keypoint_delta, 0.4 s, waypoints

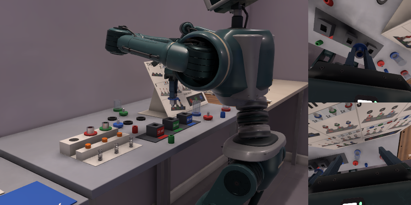R 161 189 1586, 0 100 0, 60 0 80, 110. L 84 262 1310, 0 100 0, 38 1 93, 25. Base. Camera 406, 0 22 98, 100 0 0

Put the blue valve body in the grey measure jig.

R500500500501499498499500499 L550520541491500479510500526 B500500500
